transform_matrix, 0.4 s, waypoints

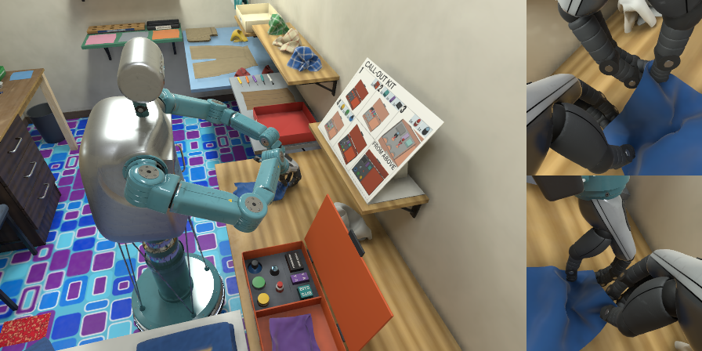R 557 6 71, -3 -2 -100, 87 49 -4, 0, tips 17 45 122, 23 56 124, 4 55 124. L 583 69 17, -13 -17 -98, -91 41 4, 25, tips 15 -28 124, 21 -67 125, 4 -69 125. Base. Camera 234 -949 1012, 17 73 -66, 97 -23 0
right matrix: -0.495 0.869 -0.030 0.557 0.869 0.494 -0.019 0.006 -0.001 -0.035 -0.999 0.071; gripper: 0.000; thumb: 0.017 0.045 0.122; index: 0.023 0.056 0.124; middle: 0.004 0.055 0.124
left matrix: -0.395 -0.910 -0.126 0.583 -0.895 0.412 -0.172 0.069 0.208 0.045 -0.977 0.017; gripper: 0.025; thumb: 0.015 -0.028 0.124; index: 0.021 -0.067 0.125; middle: 0.004 -0.069 0.125
base: 0.000 0.000 0.000

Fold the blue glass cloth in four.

right matrix: -0.495 0.869 -0.030 0.557 0.869 0.494 -0.019 0.006 -0.002 -0.035 -0.999 0.071; thumb: 0.018 0.064 0.112; index: 0.020 0.041 0.117; middle: 0.004 0.050 0.121
left matrix: -0.393 -0.910 -0.132 0.581 -0.895 0.411 -0.170 0.069 0.209 0.051 -0.977 0.015; gripper: 0.000; thumb: 0.017 -0.052 0.116; index: 0.020 -0.052 0.120; middle: 0.004 -0.060 0.122
